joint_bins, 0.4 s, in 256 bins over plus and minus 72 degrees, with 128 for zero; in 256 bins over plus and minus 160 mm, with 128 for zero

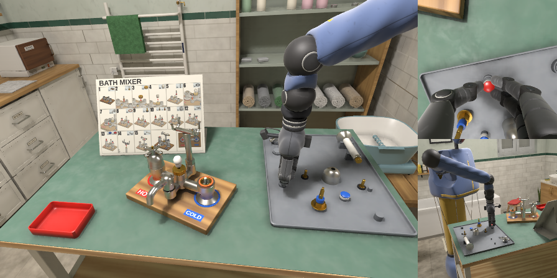R joints 108 44 -126 118 -64 0 -154, 658 -267 45, 1 0 -100, 69 -73 1, 13, tips 0 -19 176, 15 16 177, -15 17 177. Torso joints 701. Base. Camera 227 146 552, 78 -31 -54, -40 -91 -6

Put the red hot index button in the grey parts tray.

127 127 128 127 129 128 128 0 128 128 128 128 128 128 128 128 128 128 128 128 128
